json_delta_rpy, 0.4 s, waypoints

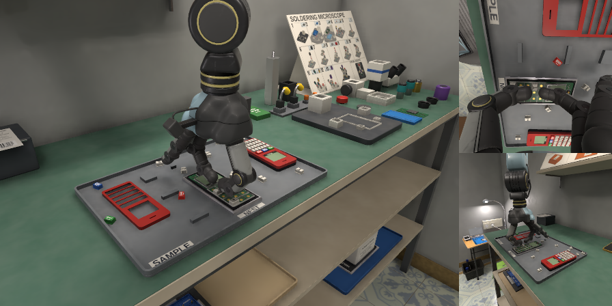R 423 -340 31, 5 -2 -100, 93 -36 5, 11, tips 0 -18 158, 30 121 160, 0 16 160, -30 124 157. Camera 170 102 345, 41 -80 -44, -89 -46 0

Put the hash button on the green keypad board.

{"arm": {"position": {"x": 5.5, "y": -43.1, "z": 9.5}, "rotation": {"roll": 0.5, "pitch": 0.3, "yaw": 13.0}, "thumb": {"thumb_x": 0.0, "thumb_y": -0.7, "thumb_z": 0.1}, "index": {"index_x": 0.0, "index_y": 3.8, "index_z": -3.7}, "middle": {"middle_x": 0.0, "middle_y": 0.1, "middle_z": -0.1}, "ring": {"ring_x": 0.0, "ring_y": -0.3, "ring_z": 0.5}}}
